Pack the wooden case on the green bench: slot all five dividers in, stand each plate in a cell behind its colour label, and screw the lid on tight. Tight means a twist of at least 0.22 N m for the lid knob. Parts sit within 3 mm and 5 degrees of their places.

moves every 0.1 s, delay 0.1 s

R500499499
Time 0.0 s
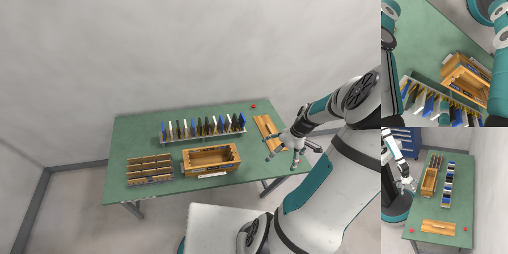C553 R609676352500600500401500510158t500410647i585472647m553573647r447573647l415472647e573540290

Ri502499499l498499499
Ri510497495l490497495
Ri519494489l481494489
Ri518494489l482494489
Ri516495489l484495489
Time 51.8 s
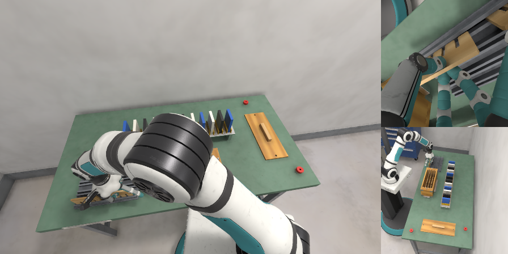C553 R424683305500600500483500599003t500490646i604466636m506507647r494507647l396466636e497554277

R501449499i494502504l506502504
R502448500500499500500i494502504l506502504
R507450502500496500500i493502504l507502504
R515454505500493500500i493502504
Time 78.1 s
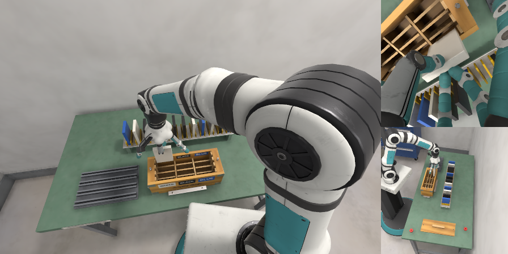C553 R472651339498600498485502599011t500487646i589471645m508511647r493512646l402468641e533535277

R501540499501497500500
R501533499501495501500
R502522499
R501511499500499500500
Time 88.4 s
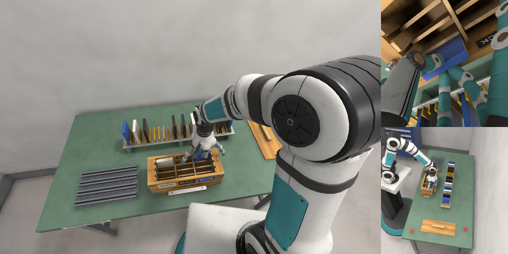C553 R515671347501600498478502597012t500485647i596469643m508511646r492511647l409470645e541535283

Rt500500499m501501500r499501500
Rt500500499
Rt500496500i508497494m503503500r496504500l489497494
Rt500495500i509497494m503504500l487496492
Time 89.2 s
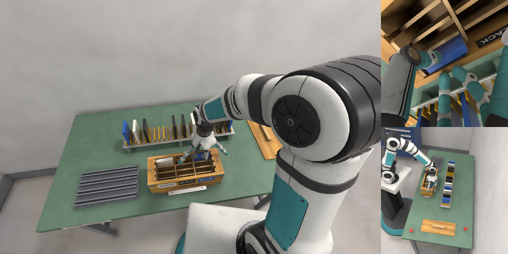C553 R515671347501600498478502597024t500480647i608465634m511516646r489516647l395466636e541535282

Rl496499497
Ri502499498l496499497
hold
R500498499500499501500
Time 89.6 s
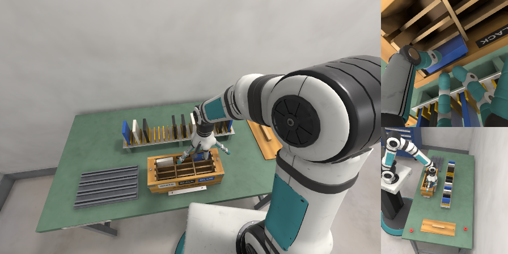C553 R515671347501600498478502597024t500480647i612463630m511516646r488516647l388464630e541535282

R500491500500498501500
R499483504500495500500t500499500m501501500r499501499
R494480512501486500500t500498500r499502499
R489482520501478501500
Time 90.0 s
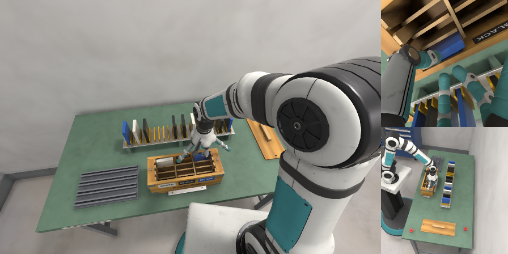C553 R514667348500600498471502596025t500479647i612463629m512517646r488516647l388463630e542535281

R487485524500474501500m501501500
R486486525500473500500
R486486525501472500500
R486486525501472501500
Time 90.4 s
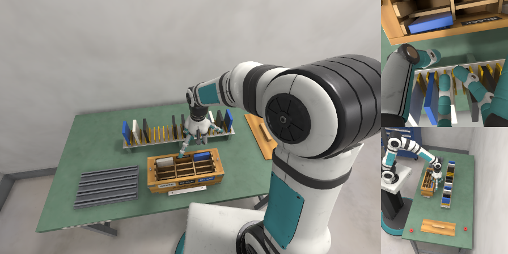C553 R508660359500600498436502577028t500478647i612463629m513518646r487518646l388464630e540536284

R487487525500473501500
R487487524500473501500
R487486524501473501500
R487486524501473500500
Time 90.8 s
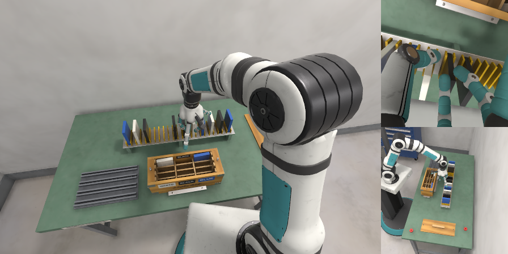C553 R502655369500600498413501549028t500478647i612463629m513518646r487518646l388464630e537539290

R486486525501473500500
R486488525501473501500
R487492524501473501500
R488498521501475500500
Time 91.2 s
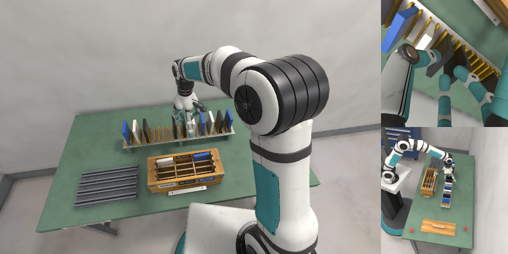C553 R496650380500600499400500509028t500478647i612463629m513518646r487518646l388464630e534543296

R492507514501483500500
R497514505500493500500
R500510500
R501503499501500501500
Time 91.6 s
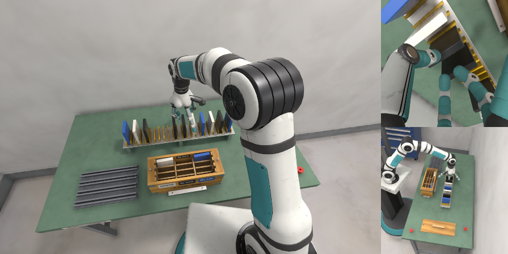C553 R492653387500600499401500483028t500478647i612463629m513518646r487518646l388464630e531548302

hold
hold
R501506499
R501513499
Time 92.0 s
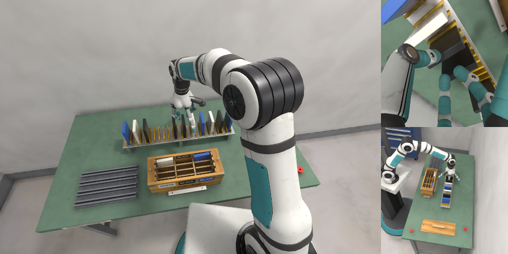C553 R492654387500600500401500483028t500478647i612463629m513518646r487518646l388464630e531548303

R501515499
R501513499t500502500m499499500r500499500
R501508498t500505500m497496500r502497500
R501503499t500505500
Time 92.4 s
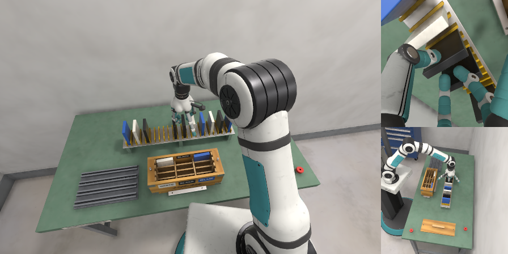C553 R492661387500600500401500483027t500479647i612463629m513517647r487517646l388464630e530549305

R501500499t500505500m497496500r502497500
Rt500505500m497496500r503496500
Rt500505500m497496500
Rt500505500m497495500r503496500
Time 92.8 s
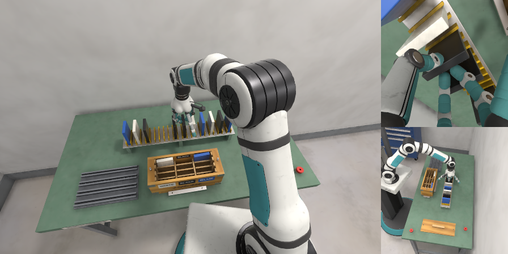C553 R492661387500600500401500483017t500484647i612463629m510513647r490514646l388464630e530550305

Rt500502499m499498499r500499500
Rt500507496i499501502m496495496r503496497l501500500
Rt500512492i495502505m494491493r506492494l503501503
Rt500516490i494502505m492488491r508489492l506502505
R501497499i492502507l506502505
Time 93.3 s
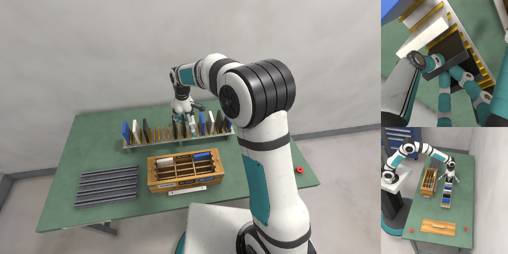C553 R492661387500600500401500483014t500486647i613463629m508512647r491513646l390464631e530550305

R501488499i493502505m493488492l506502505
R501478496500502500500i496501503l506502505
R503471482500508500500i497501502
R506469466500515500500i495502503r506489493
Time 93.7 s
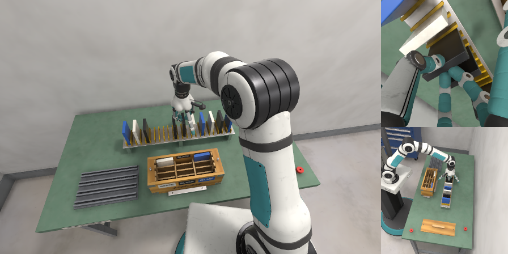C553 R492657386500600500401500485012t500487646i602467638m507512646r492512646l397466638e531548303

R507471456500521500500
R507477454500525500500
R504486462499528500500i495501503m494488493r506489494
R501493471499529500500
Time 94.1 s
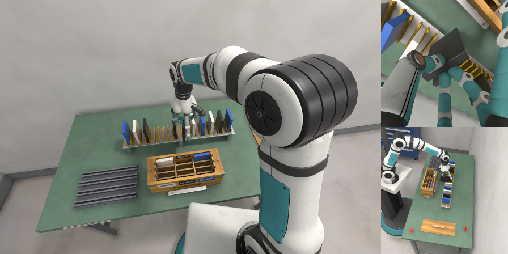C553 R494645370500600501401499514012t500487646i597469641m507512646r492512646l400467640e536538287

R500497477499530499500
R500497478499530500500
R500497478499530500500
R500497478499530500500
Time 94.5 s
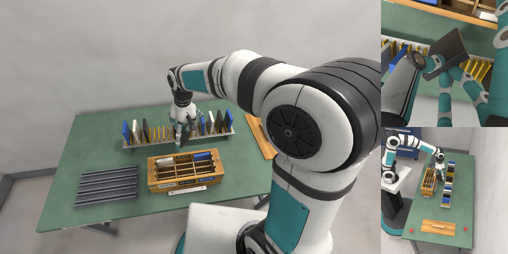C553 R495644359500600500417500556012t500487646i593469644m508512646r492512646l400467640e539535279

R499498478500530500500
R499498479500530500500
R499497479499530500500
R499498480499528500500
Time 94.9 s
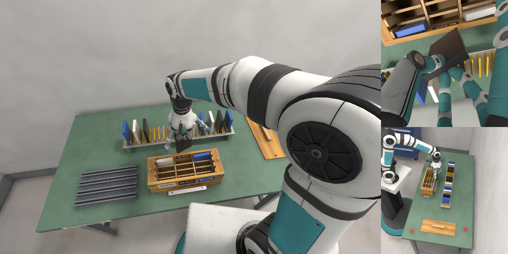C553 R494643350500600500450500587012t500487646i593469644m508512646r492512646l400467640e541533273

R500503484500521500500i500501500m495487492r505489493
R501507490500514500500
R500505495
hold
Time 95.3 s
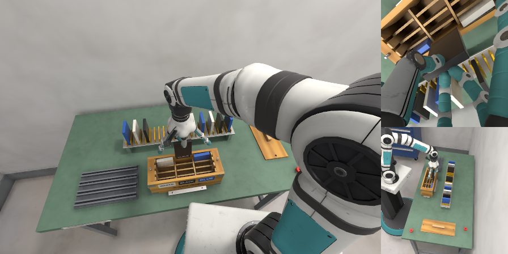C553 R494644344500600500479500598011t500487646i593470644m508512646r492512646l400467640e543532270

R501498499500500500500i499500500
hold
hold
R500502500500501500500i498501501m495488493r504489494
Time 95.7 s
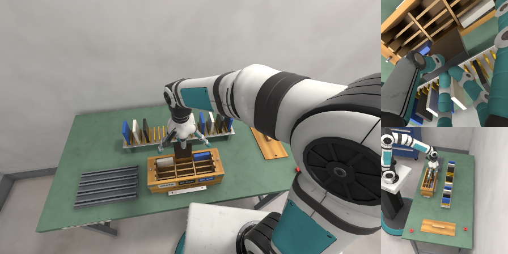C553 R493645343500600499483501599011t500487646i592470644m508511646r492512646l400467640e543532270

R499505500500502500500
R500512499500502500500
R501520499
R501531499
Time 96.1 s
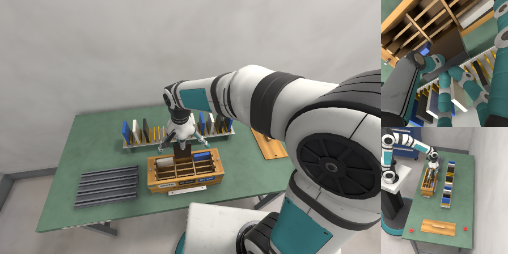C553 R493648343500600499485501599011t500487646i590471645m508511646r492512646l400467640e542532271

R501540499500499500500
R502540499500497500500
R502534500500495500500
R502522499
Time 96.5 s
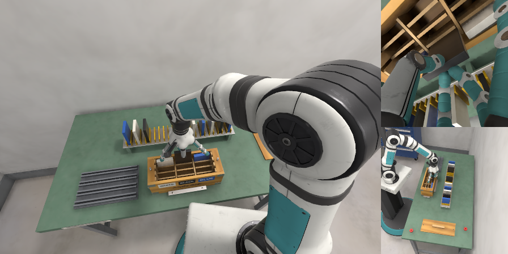C553 R493664343501600499483501599011t500487646i590471645m508511646r492512646l400467640e536535279

R501511499
R500503499
hold
hold
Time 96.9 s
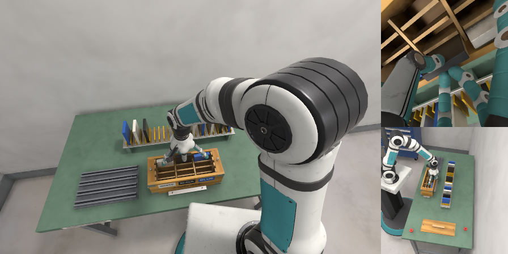C553 R493671343501600499480502598011t500487646i590471645m508511646r492512646l400467640e533537283

hold
R501499499t500508496m498493497r502494497
Rt500501500m500499500r500499500
Rt500499500m500501500r500501500
Rm500501499r499501499
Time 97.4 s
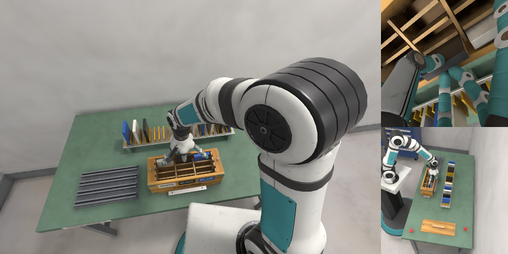C553 R493672343501600499480501598013t500486647i590471645m508512647r492512646l400467640e533537283

Rt500500499m501501499r499501499
Rt500497499i505498497m502502500r498502500l497499498
Rt500495500i513495492m503504501r497504501l493498495
R501499499i515495491r498503501l494498495
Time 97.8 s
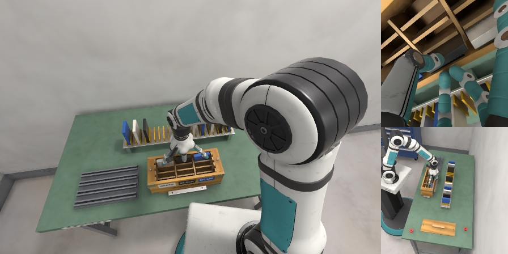C553 R493671343501600499481501598016t500485647i591471645m509513646r491513645l400467640e533537283

Ri515495490m502502500l495499496
Rt500499500i511496491r499501500l496499497
Ri507498494l495499496
Ri504499496
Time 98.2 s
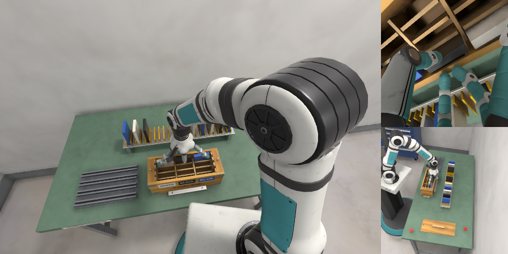C553 R493671343501600499481501598023t500481647i609465633m511516646r489516646l396466637e533537283

Rl496499497
Rl496498497
Ri502499498
Rt500496500m502503500r498503500l496498496
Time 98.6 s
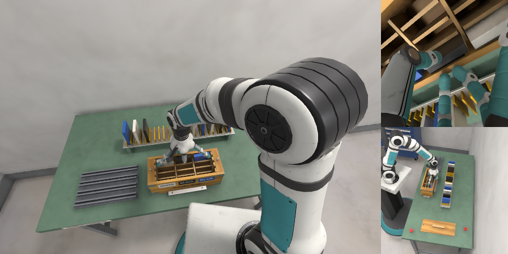C553 R493671343501600499481501598024t500480647i609465633m511516646r489516646l392465634e533537283

R500498501501501501500t500492500m504506500r495505500
R499498501501502501500t500490500i504499496m506508500r494507500
R498498501t500493500
R499498501501501500500
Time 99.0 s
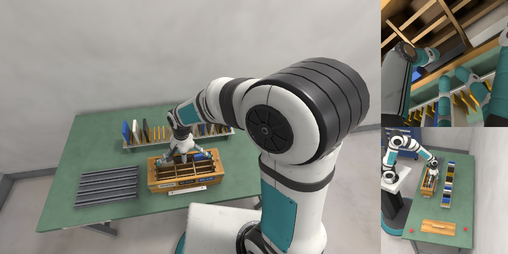C553 R493671343500600499482501598036t500473647i609465633m515521646r485520646l389464631e534537283

R500499500i502499498
R501503499
R501508499
R501513500i504499496
